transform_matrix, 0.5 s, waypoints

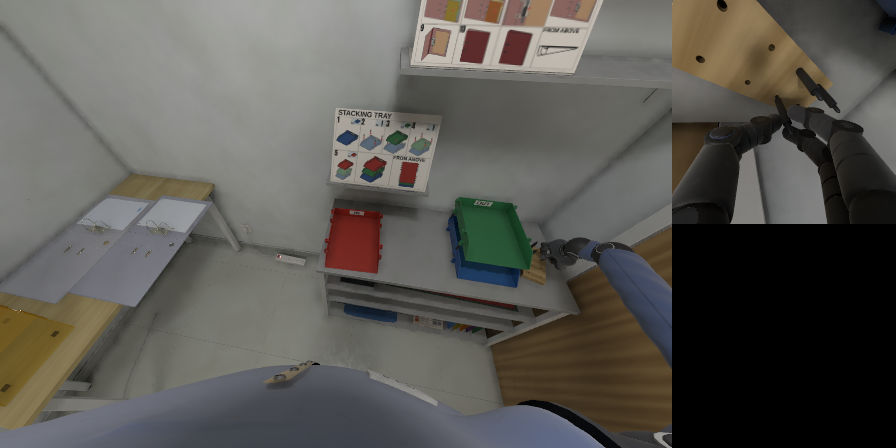R 810 -893 75, 43 -36 -83, 89 29 34, 2, tips 0 -14 177, 15 14 178, -15 9 178. Base. Camera 131 0 977, 62 10 -78, 15 -99 -1
matrix: -0.118 0.893 0.434 0.810 0.885 0.293 -0.362 -0.893 -0.450 0.341 -0.825 0.075; gripper: 0.002; thumb: 0.000 -0.014 0.177; index: 0.015 0.014 0.178; middle: -0.015 0.009 0.178
base: 0.000 0.000 0.000

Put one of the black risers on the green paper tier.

matrix: -0.119 0.894 0.433 0.810 0.888 0.290 -0.355 -0.893 -0.443 0.342 -0.829 0.108; gripper: 0.000; thumb: 0.000 -0.002 0.172; index: 0.015 0.002 0.174; middle: -0.015 0.003 0.175
